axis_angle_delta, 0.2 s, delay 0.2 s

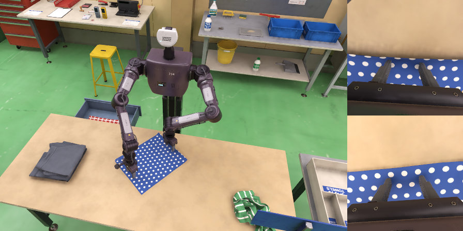R 615 -152 817, 5 -5 -100, -64 -77 0, 61. L 353 64 818, 0 1 -100, 64 77 1, 61. Base. Camera 1370 258 2217, -69 -12 -72, -18 98 1

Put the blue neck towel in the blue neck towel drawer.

right position: 0.0 -0.1 -0.5; gripper: 5.8
left position: 0.0 0.1 -0.5; rotation: -0.99 0.10 -0.09 0.5; gripper: 5.7
base: 0.0 0.0 0.0
